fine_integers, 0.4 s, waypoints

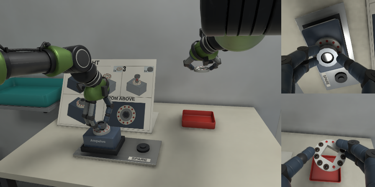R 766 -228 245, 80 1 -60, 11 -99 12, 44, tips 0 -32 145, 12 22 145, -12 37 147. L 535 96 103, 0 0 -100, 92 -38 0, 27, tips 0 22 145, 12 -22 146, -12 -22 147. Base. Camera -17 -187 419, 91 23 -34, 23 -97 -5
76568,-22777,24520,27498,2388,13683,4406,0,-3212,14547,1152,2154,14486,-1152,3653,14665,53515,9588,10299,-26081,-17457,-22,2715,0,2226,14466,1152,-2211,14630,-1151,-2185,14652,0,0,0

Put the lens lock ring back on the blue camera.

76579,-22793,24509,27504,2386,13682,2909,0,-2197,14375,1151,2074,14505,-1152,1862,14312,53470,9546,10015,-29992,-9123,-25,1218,0,1123,14127,1152,-1178,14338,-1152,-1143,14359,5,3,0
